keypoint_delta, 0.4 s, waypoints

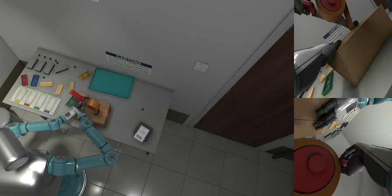R -354 1476 631, 22 -3 98, -95 24 22, 15, tips 4 30 123, 22 56 124, 4 64 126. L -425 1712 595, 30 89 35, -56 46 -69, 29, tips 53 -104 74, 26 -144 97, 4 -154 102. Base. Camera 1758, 7 91 40, 100 -8 0

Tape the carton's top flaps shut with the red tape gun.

R472501509485504503513497496t521525492i499491496m500488496 L500510503497499500493505495t498500501i500502503m499504505
